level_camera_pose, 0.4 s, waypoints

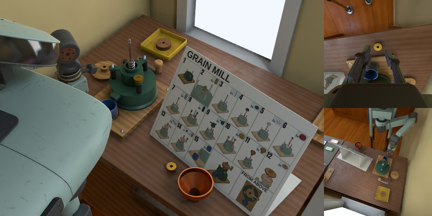R -257 927 859, 0 100 0, -69 0 72, 38. Base. Camera 1004, 0 73 68, 100 1 0
R436732465500600500431500572038 B500500500

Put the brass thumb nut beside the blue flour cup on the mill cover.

R436745465500600500431500572038
